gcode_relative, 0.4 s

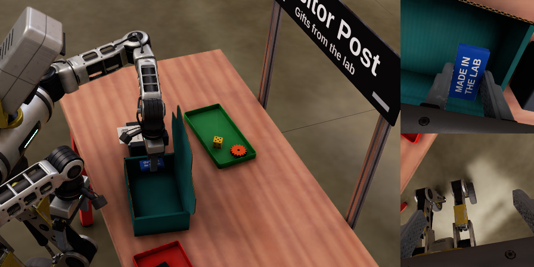R 337 -223 1072, 0 0 -100, 0 -100 0, 110. L 394 181 915, 0 0 -100, -51 86 1, 34. Base. Camera 814 -1048 2239, -16 72 -68, 96 27 6

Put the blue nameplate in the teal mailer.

T2 G91 G1 X53.8 Y-86.1 Z0.3 A-0.1 B0.3 C-2.5 S24.3
